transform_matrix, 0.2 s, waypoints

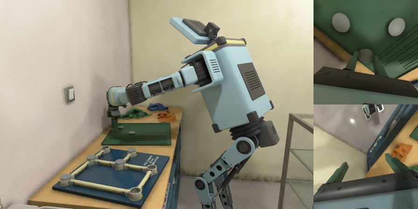R 323 -299 1006, 0 0 -100, 27 96 0, 110. L 599 375 768, -1 1 -100, -93 36 1, 42. Base. Camera -507 1275 1249, 62 -75 -23, -77 -64 -2
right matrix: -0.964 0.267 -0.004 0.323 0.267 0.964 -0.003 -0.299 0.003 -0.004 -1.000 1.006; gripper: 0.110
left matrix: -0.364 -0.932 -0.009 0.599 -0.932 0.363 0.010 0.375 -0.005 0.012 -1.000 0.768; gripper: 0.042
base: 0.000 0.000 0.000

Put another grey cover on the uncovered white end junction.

left matrix: -0.363 -0.932 -0.011 0.582 -0.932 0.363 0.008 0.395 -0.004 0.013 -1.000 0.795; gripper: 0.031
